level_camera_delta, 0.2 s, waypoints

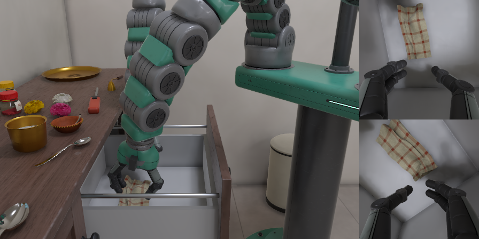R -106 450 869, -1 99 -13, -77 7 63, 26, tips 0 -22 145, 12 21 147, -12 21 147. L -114 434 679, -17 95 24, 95 22 -20, 50, tips 0 34 146, 12 -33 147, -12 -33 147. Camera 1102, -1 35 94, 100 1 0

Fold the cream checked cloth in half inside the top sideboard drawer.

R500499500500499500501t500500500i500500500m500500500 L500500500500500500499t500500500i500500500m500500500
